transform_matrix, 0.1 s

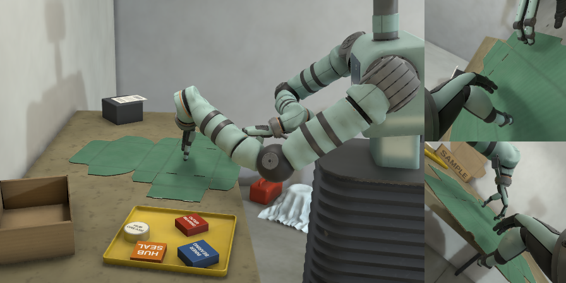R 410 -36 26, 47 9 -88, 87 16 48, 60, tips 13 3 105, 18 75 106, 3 76 105. L 564 26 36, 12 1 -99, -18 98 -1, 60, tips 13 -3 105, 18 -75 106, 4 -76 105. Base. Camera 307 1300 537, 13 -93 -34, -99 -15 4
right matrix: -0.178 0.866 0.468 0.410 0.984 0.156 0.085 -0.036 0.001 0.476 -0.880 0.026; gripper: 0.060; thumb: 0.013 0.003 0.105; index: 0.018 0.075 0.106; middle: 0.003 0.076 0.105
left matrix: -0.977 -0.175 0.119 0.564 -0.175 0.984 0.014 0.026 -0.119 -0.007 -0.993 0.036; gripper: 0.060; thumb: 0.013 -0.003 0.105; index: 0.018 -0.075 0.106; middle: 0.004 -0.076 0.105
base: 0.000 0.000 0.000

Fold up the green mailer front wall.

right matrix: -0.178 0.866 0.468 0.410 0.984 0.156 0.085 -0.036 0.001 0.475 -0.880 0.024; index: 0.018 0.076 0.106; middle: 0.003 0.075 0.106
left matrix: -0.977 -0.175 0.119 0.564 -0.175 0.984 0.014 0.026 -0.120 -0.007 -0.993 0.034; index: 0.018 -0.076 0.106
